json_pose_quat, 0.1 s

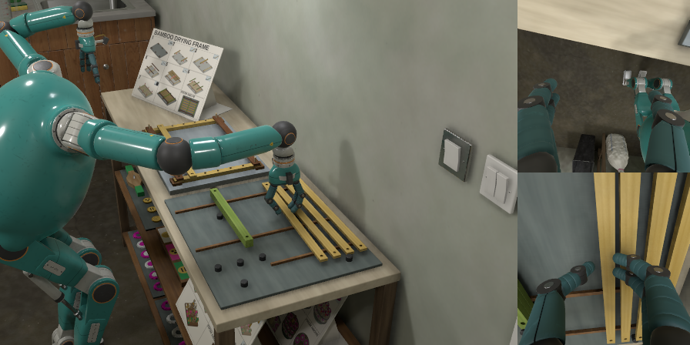R 539 -564 38, 5 -1 -100, 98 -18 5, 25, tips 0 -21 145, 12 21 147, -12 20 146. L 291 404 190, 0 0 -100, 0 -100 0, 126, tips 0 75 145, 12 -74 147, -12 -74 147. Base. Camera -269 -1778 958, 45 75 -48, 86 -51 0
{"right": {"position": [0.539, -0.564, 0.038], "rotation": [0.018, 0.768, 0.640, 0.014], "gripper": 0.025, "thumb": [0.000, -0.021, 0.145], "index": [0.012, 0.021, 0.147], "middle": [-0.012, 0.020, 0.146]}, "left": {"position": [0.291, 0.404, 0.190], "rotation": [0.002, -1.000, 0.000, 0.000], "gripper": 0.126, "thumb": [0.000, 0.075, 0.145], "index": [0.012, -0.074, 0.147], "middle": [-0.012, -0.074, 0.147]}, "base": [0.000, 0.000, 0.000]}

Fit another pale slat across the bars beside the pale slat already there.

{"right": {"position": [0.531, -0.563, 0.036], "rotation": [0.017, 0.768, 0.640, 0.014]}}
